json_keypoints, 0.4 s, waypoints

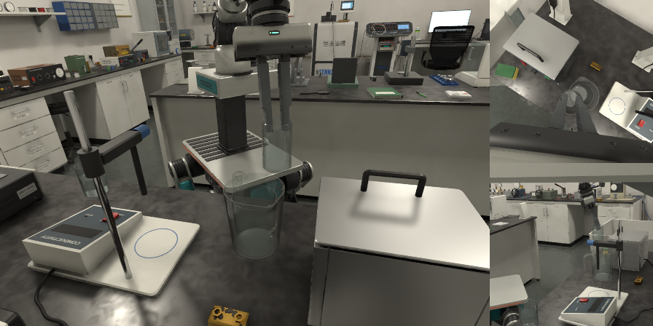R 653 -234 261, 27 -10 -96, -36 -93 0, 20. Camera 1054 -517 433, -79 42 -45, 49 87 -5
{"arm": {"points": [620.6, -222.3, 375.9, 660.4, -215.8, 261.2, 646.3, -252.9, 261.0]}}

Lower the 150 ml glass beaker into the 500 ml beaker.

{"arm": {"points": [621.0, -272.9, 367.8, 661.4, -267.6, 252.8, 643.1, -307.7, 253.0]}}
